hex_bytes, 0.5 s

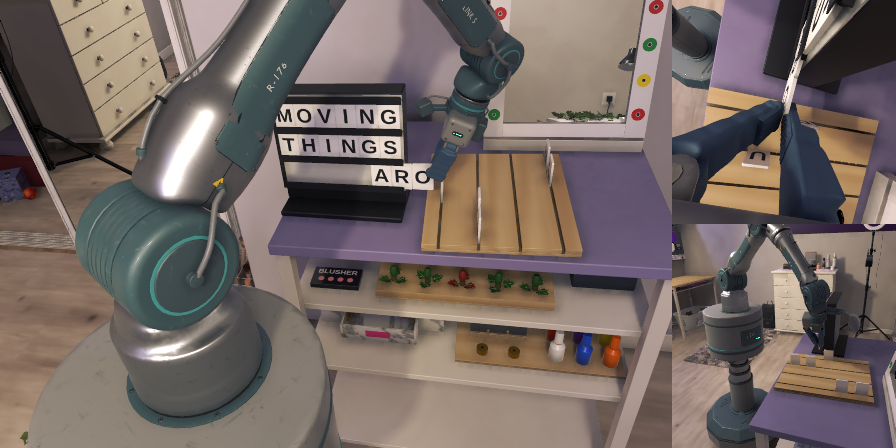R 130 550 894, -34 93 11, 27 -1 96, 3. Camera 638, -6 58 81, 99 11 0

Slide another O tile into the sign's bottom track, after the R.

88D80E831800800800FFF
